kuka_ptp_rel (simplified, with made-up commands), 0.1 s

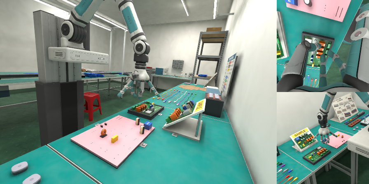R joints -8 37 115 0 28 -132, 527 65 104, 0 0 -100, -76 65 0, 26, tips 0 -21 146, 113 -36 129, 12 17 147, -12 17 146, -109 -36 133. Torso joints 781. Base. Camera 850 -522 275, -47 86 -22, 86 50 9

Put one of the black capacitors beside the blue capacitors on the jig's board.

PTP_REL {A1 2.05, A2 1.07, A3 -1.89, A4 0.15, A5 0.84, A6 8.50}
GRIP(26.1)
SET_little({little_x -1.1, little_y -0.1, little_z -1.1})
